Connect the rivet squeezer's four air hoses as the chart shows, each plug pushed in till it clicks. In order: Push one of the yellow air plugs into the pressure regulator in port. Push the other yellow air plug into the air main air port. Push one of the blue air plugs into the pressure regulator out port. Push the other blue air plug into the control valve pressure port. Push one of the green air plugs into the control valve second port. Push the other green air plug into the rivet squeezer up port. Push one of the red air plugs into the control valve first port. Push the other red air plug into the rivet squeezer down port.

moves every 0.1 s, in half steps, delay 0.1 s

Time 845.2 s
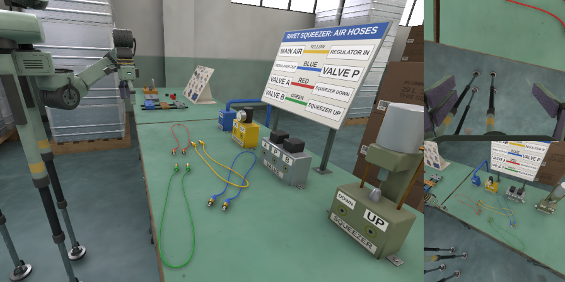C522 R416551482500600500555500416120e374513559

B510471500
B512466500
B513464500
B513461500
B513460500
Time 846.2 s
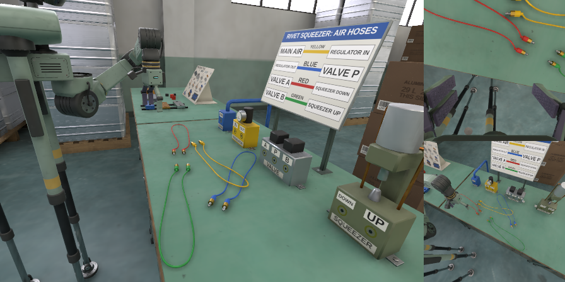C522 R449551456500600500555500416120e406513534

B511469500
B509473500
B507478500
B506483500
B504489500
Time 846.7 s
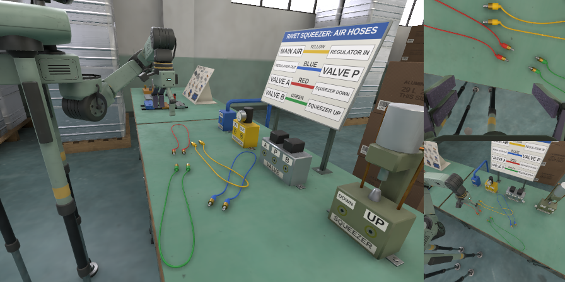C522 R462551446500600500555500416120e419513524

hold
hold
hold
hold
hold
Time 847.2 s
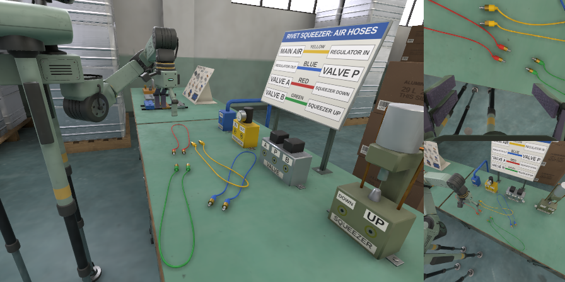C522 R463551445500600500555500416120e422513522

hold
R507506505500488500460
R517512510500470500460
R532522521500446500460
R543532530500424500460
R554540537500412500460e496506504
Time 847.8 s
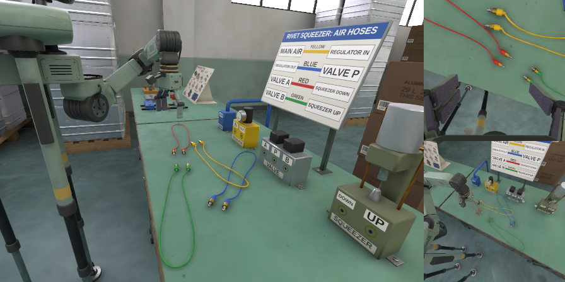C522 R468555448500600500577500436105e418510522

R558544538500408500460e504510504
R560546540500406498460e513524507
R560544540502408498460e513518505
R560544540500410498460e514520503
R559542540500418498466e517528504
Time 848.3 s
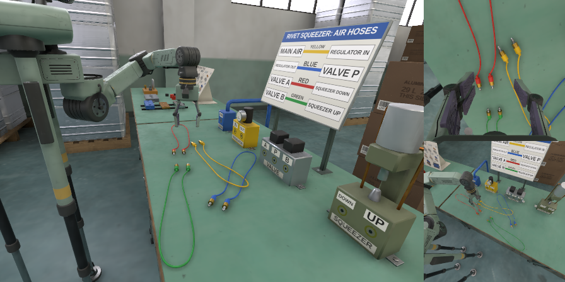C522 R483565458499600500600501508064e421514523

R556540536502438498500e522528502
R552538533502460500500
R537526522500480500500
R522516514500494498500
R509508505
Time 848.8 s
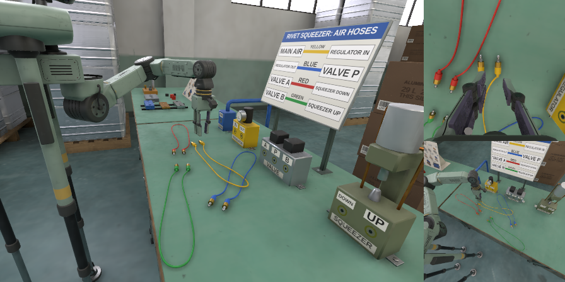C522 R496575467499600500583501555030e426520523

R504502502
hold
hold
R498516498500502500500
R498536498500504500500
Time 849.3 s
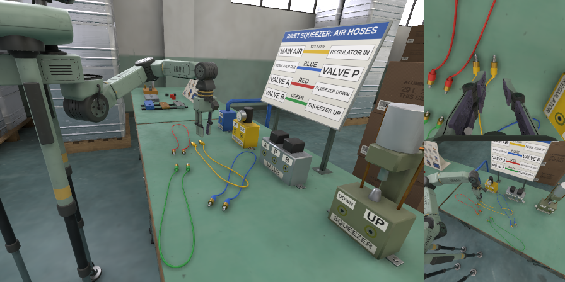C522 R498576468500600500583500555030e426520523

R500546498
R500544498500502500500
R500536500
R500524500
R500514500
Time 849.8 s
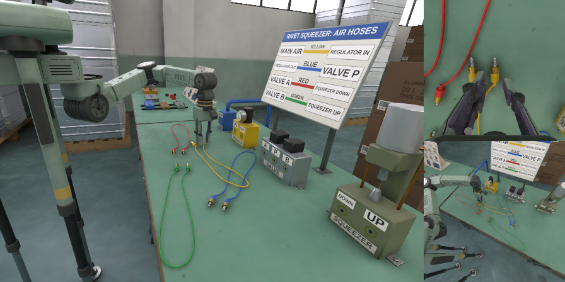C522 R497587467500600500585500553030e427525524

hold
hold
R500500500500500500470
hold
hold
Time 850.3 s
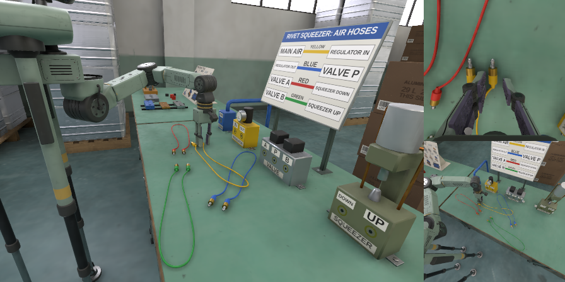C522 R497588467500600500585500553030e427526524

hold
hold
hold
hold
hold
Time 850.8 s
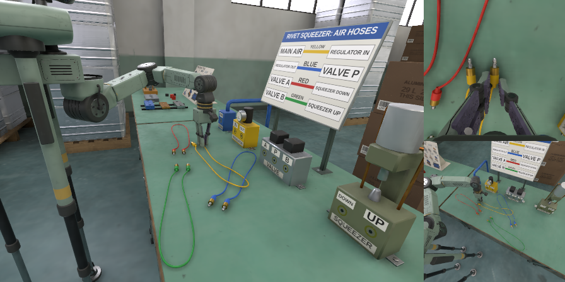C522 R497588467500600500585500553014e427526524

hold
hold
R500486500
R500468502
R505448506500504500500
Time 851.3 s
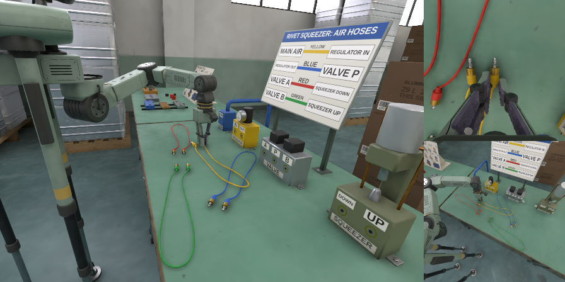C522 R497587467500600500585500553013e427525524

R511434509500510500500
R515430512500530500500
R522436516502552498500
R524456520502574496500
R526478519502588496500
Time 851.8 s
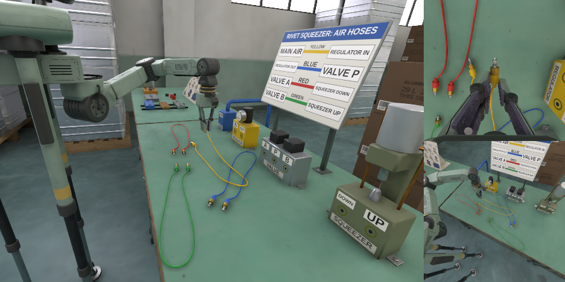C522 R501571470501600500594499534013e427520523

R526494519502592496500
R528500517500592496500
R528502517500594496500
R528506515500594496500e510514499
R529516511498590496500e508504497
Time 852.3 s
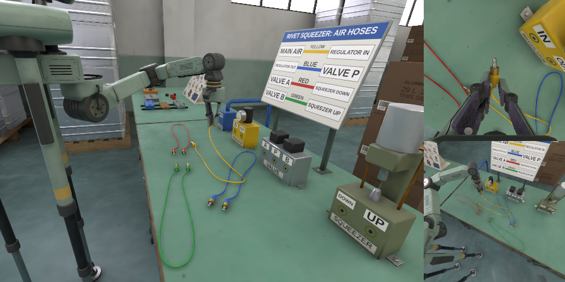C522 R508568475504600498587496452013e431528523

R529526511498582498500e514514497
R527536511500564498500
R525536509500540498500
R519528506500520498500
R511518505
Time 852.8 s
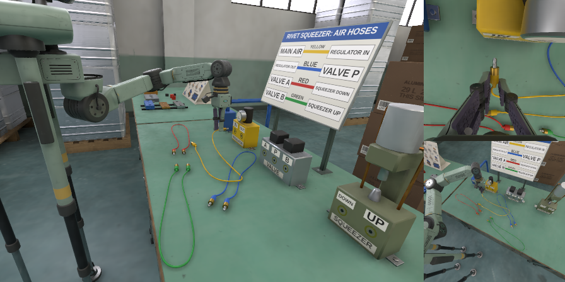C522 R515575478503600494540493409013e435532522

R504510504
hold
hold
hold
R508498503498502502500
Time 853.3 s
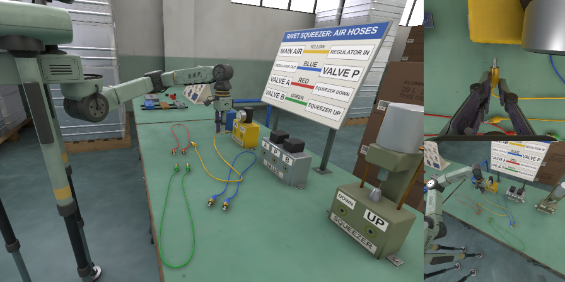C522 R517578479503600494538493408013e435534522

R519498506498502504500
R521500506
R519500506
R519500508
R521500508
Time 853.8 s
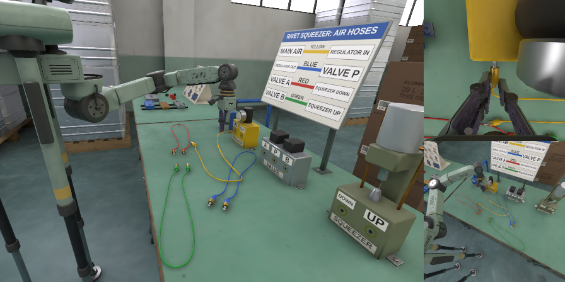C522 R521578481501600493537493407013e439534520

R521500508
R521500508
R523500510
R523502510
R519502508
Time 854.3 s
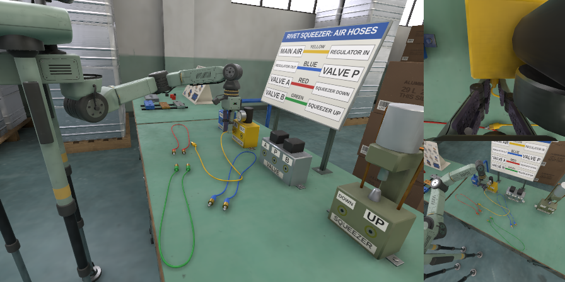C522 R526578482500600493537493407013e442534517

R513502507
R504502504
R498502500
R496500500
R498500500
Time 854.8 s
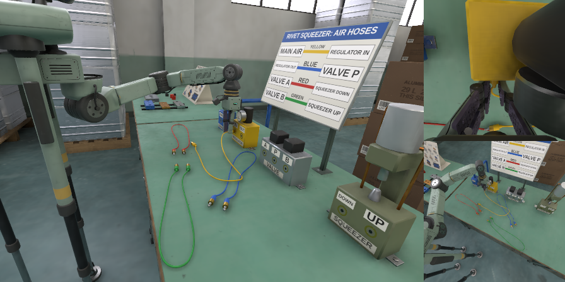C522 R526578482501600493537493407013e442534518

hold
hold
hold
hold
hold
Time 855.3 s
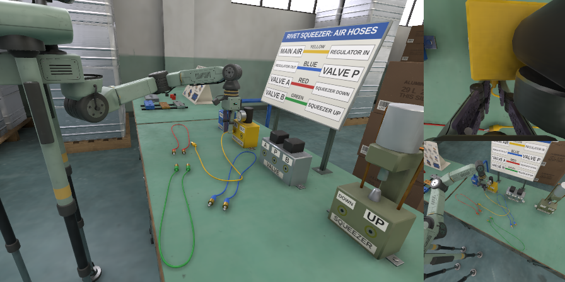C522 R526578482501600493537493407013e442534518

hold
R498500500500500500517
hold
hold
hold
hold
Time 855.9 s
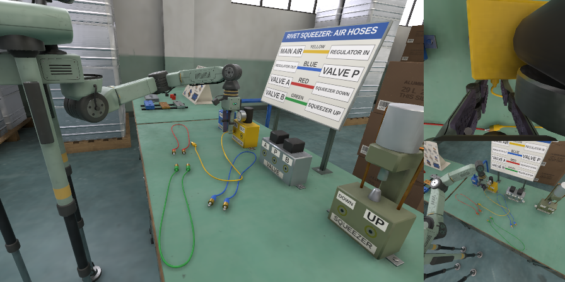C522 R525578482501600493537493407026e442534518

hold
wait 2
R498490498
R494478497
R483466494500496500500
R471462489500490500500
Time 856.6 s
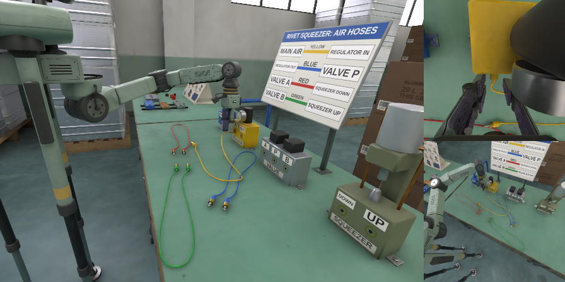C522 R524574481501600493538493408030e441532518

R462472482500470502500
R455486477502446502500
R453498473502426502500
R453500473502414502500
R453500473502408504500
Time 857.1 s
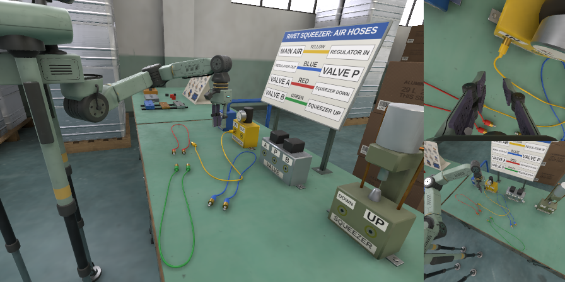C522 R513570476504600496574495433030e434527521

R453500471500404504500
R453500471500404504500
R453500471500404504500
R453506471498410504500e482476498
R453512471498416504500e488502505
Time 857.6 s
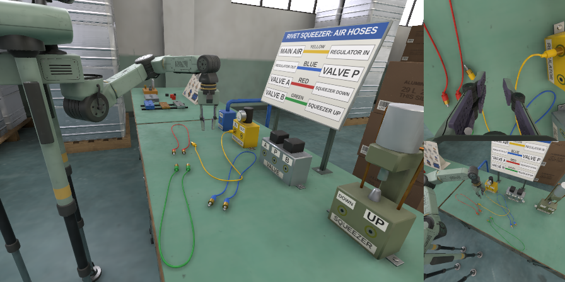C522 R500570468502600501599498514030e427517522

R455520475498434504500e491508507
R463526478498460502500
R472524483500482502500
R483514488500494502500
R491506495
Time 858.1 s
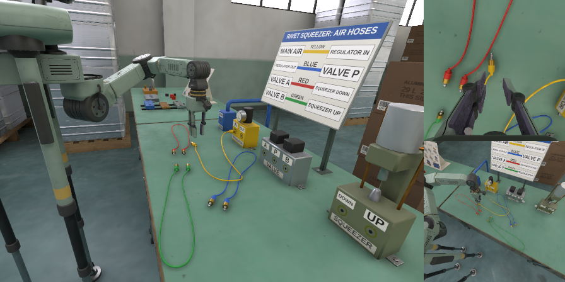C522 R490576462500600501584500554030e424517523

hold
hold
hold
R498520502
R494538503500502500500
R494548503
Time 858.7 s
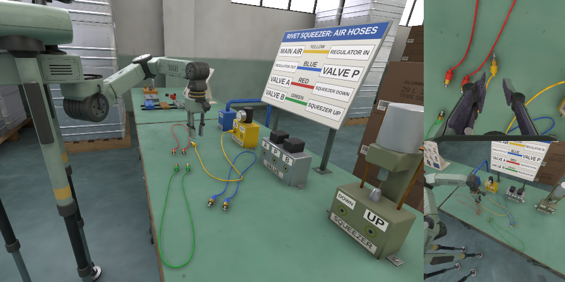C522 R490577462500600500584500554030e424518523

R498544502
R498538502
R500526500
R500514500
hold
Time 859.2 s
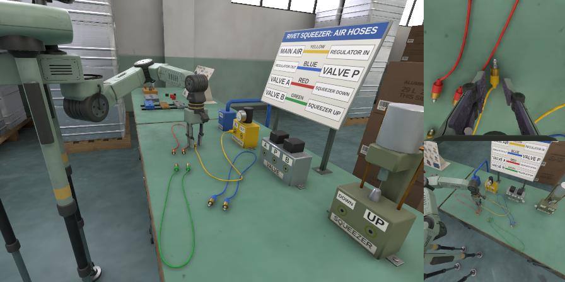C522 R489588462500600500584500554030e424522525

hold
R500504500498500498470
hold
hold
hold
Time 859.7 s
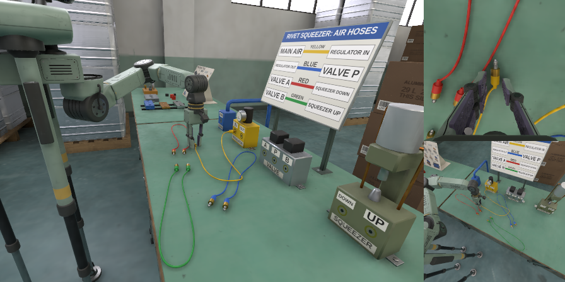C522 R489588462500600500584500554024e424523525

hold
hold
hold
hold
hold
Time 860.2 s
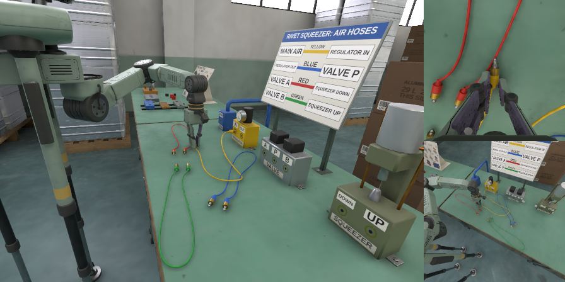C522 R489588462500600500584500554013e424523525

hold
hold
hold
R502488502
R502470504
